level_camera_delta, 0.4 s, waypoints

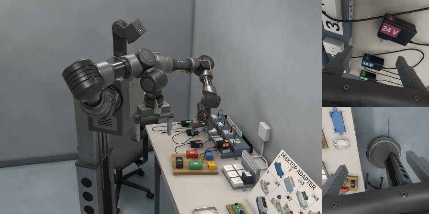R -18 678 1179, 0 100 0, -93 0 -37, 110. L 248 1089 1938, -1 91 40, -96 10 -25, 82. Base. Camera 1179, 1 43 90, 100 -1 0

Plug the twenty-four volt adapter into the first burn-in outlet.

R500500500500500500500 L478522461521515516500 B500500500
